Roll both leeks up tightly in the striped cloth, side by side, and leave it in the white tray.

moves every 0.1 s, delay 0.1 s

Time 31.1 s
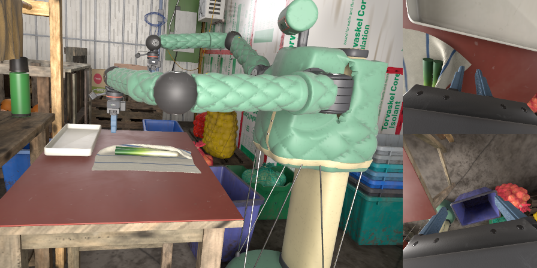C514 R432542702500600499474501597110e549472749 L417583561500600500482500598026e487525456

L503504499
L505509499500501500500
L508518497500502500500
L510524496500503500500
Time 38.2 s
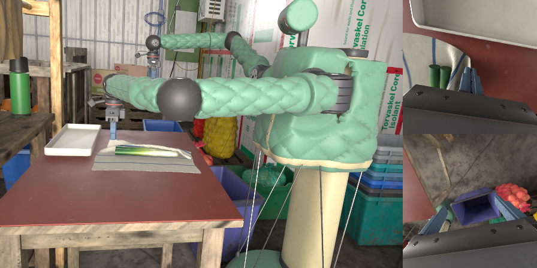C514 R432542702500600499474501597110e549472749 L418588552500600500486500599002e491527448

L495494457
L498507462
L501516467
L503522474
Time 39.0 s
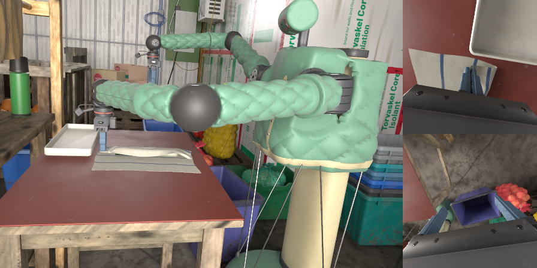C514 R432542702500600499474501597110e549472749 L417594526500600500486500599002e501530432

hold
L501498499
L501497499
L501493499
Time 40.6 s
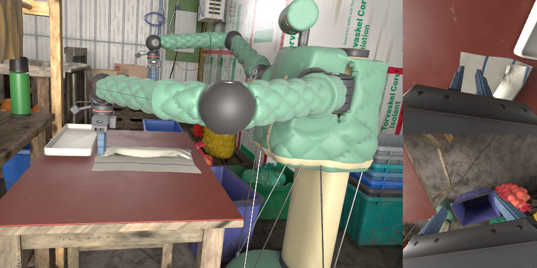C514 R432542702500600499474501597110e549472749 L424586497500600500486500599026e518525412

L501499497
hold
hold
L501505498
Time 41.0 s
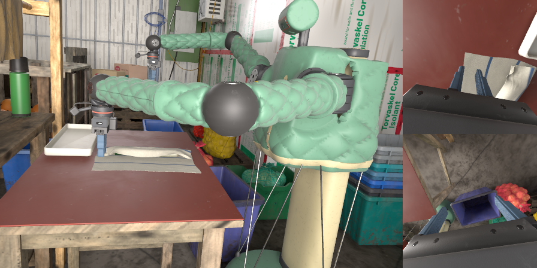C514 R432542702500600499474501597110e549472749 L425586495500600500486500599026e519526411

L501512496500499500500
L501521495
L501525496
L501523498
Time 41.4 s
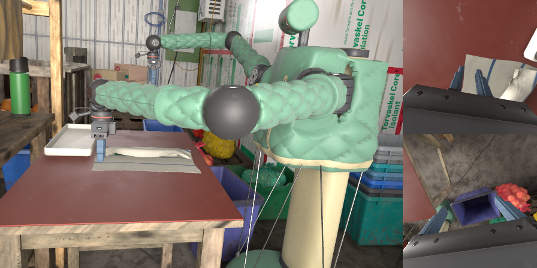C514 R432542702500600499474501597110e549472749 L425591494500600500485500599026e520528410

L501515499500500500493
L501506501
L501501502500500500486
L501501503
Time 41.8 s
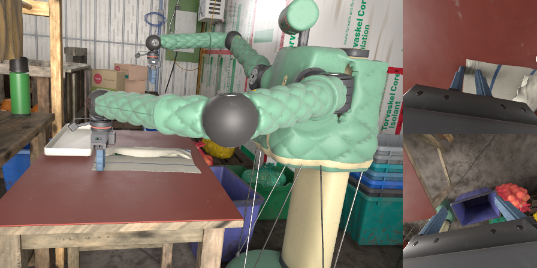C514 R432542702500600499474501597110e549472749 L425598494500600500485500599019e520531411

L501501503500499500496
L500501503
L501501503500500500497
L501501502
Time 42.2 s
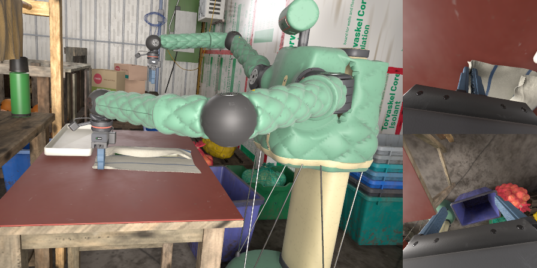C514 R432542702500600499474501597110e549472749 L424598495500600500484500599007e519532411

L501501500500500500506
L501501499500500500495
hold
hold
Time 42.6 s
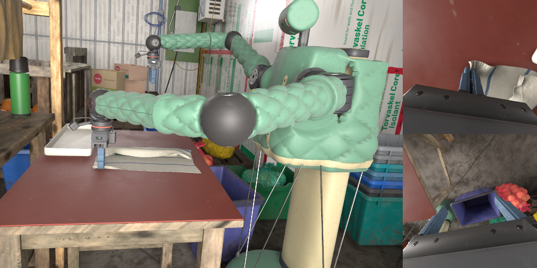C514 R432542702500600499474501597110e549472749 L424598496500600500484500599006e518532412

hold
hold
L501496501
L501489505
L500476510
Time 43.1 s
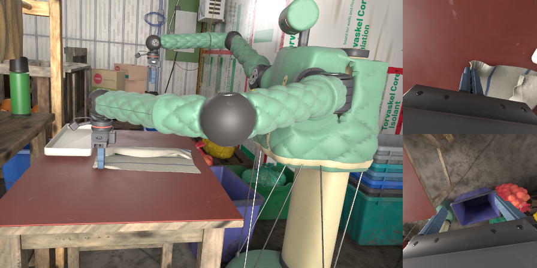C514 R432542702500600499474501597110e549472749 L424598496500600500484500599002e518531412

L499466515
L498461525
L497464534
L496472542e474489530
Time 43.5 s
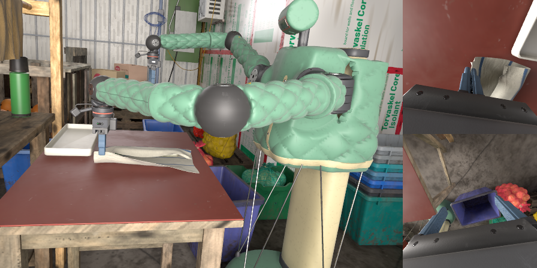C514 R432542702500600499474501597110e549472749 L423586503500600500484500599002e515526415

L495481547e473491533
L495489550
L495496550
L494504549
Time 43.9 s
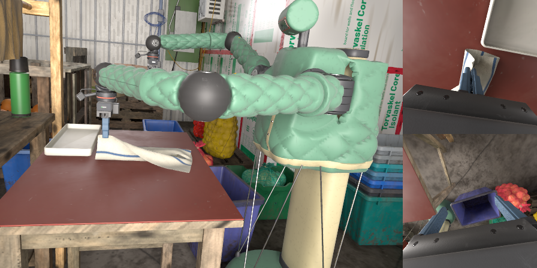C514 R432543702500600499474501597110e549473749 L420578522500600500484500599002e504522427

L495515548
L496522542
L497525536
L498526527
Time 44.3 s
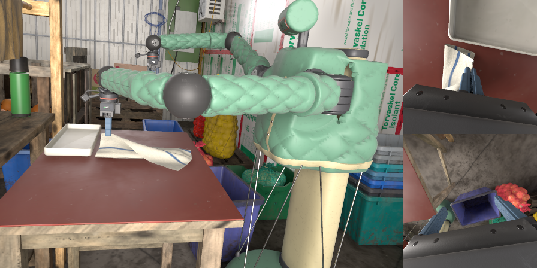C514 R432542702500600499474501597110e549472749 L417583542501600499484501599002e494525442

L499524520
L499518512
L500514508501500501518
L500506503
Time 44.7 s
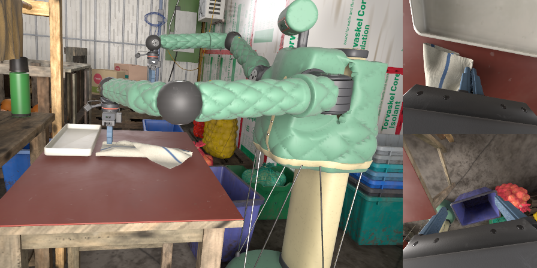C514 R432542702500600499474501597110e549472749 L416594552500600500484500599002e490531449

L501501501500500500500
hold
L501497499
L501492499
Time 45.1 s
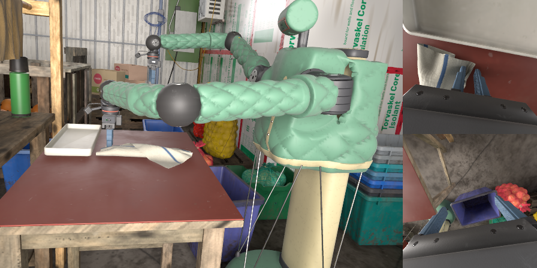C514 R432542702500600499474501597110e549472749 L415596553500600500484500599020e490532450

L502485499
L503473498
L506465496
L518468487
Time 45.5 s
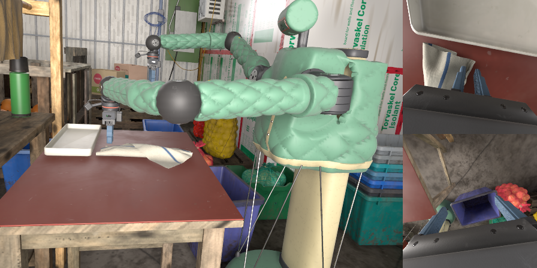C514 R432542702500600499474501597110e549472749 L416590552500600500484500599020e490529450

L531480476
L540490469
L542497468500500500503
L543501468
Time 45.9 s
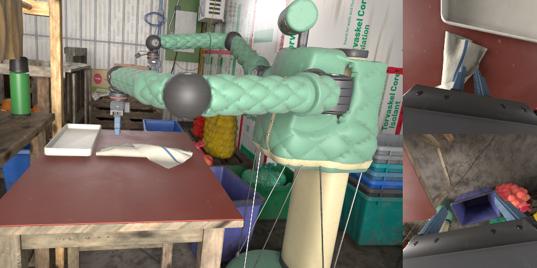C514 R432542702500600499474501597110e549472749 L427581545500600500484500599020e496524438

L544502468
L543501469e524501468
L543501468e526500468
L543501467
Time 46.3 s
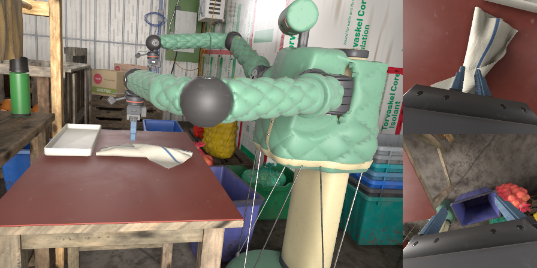C514 R432542702500600499474501597110e549472749 L444582532499600500484500599023e508524422

L544502467
L543501468500500499503
L542501468
L539501470
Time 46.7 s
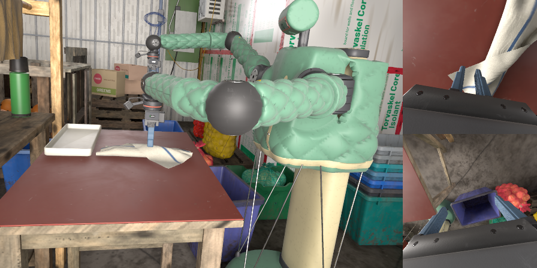C514 R432542702500600499474501597110e549472749 L463583519499600500484500599023e522525408

L534500475
L526500481e521499484
L517499488
L508499495
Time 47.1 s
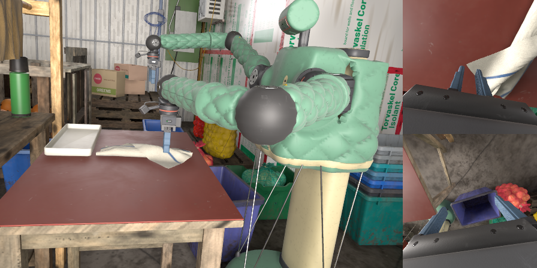C514 R432542702500600499474501597110e549472749 L477583509500600500484500599026e536525397

hold
L501499499
hold
hold
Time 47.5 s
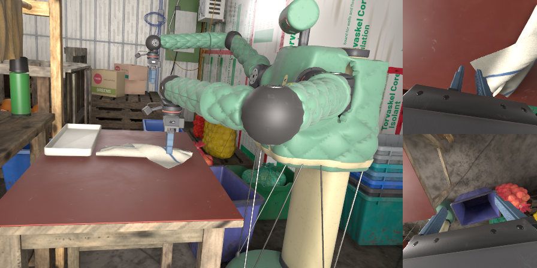C514 R432543702500600499474501597110e549472749 L479583508500600500484500599026e538525396

hold
L501503501
L502509504
L503518508
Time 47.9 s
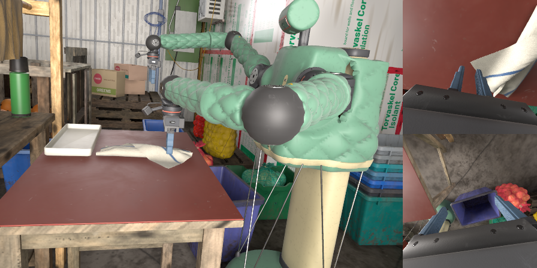C514 R432542702500600499474501597110e549472749 L479584508500600500484500599026e537525396

L503525510
L503526508
L502523503
L501516500
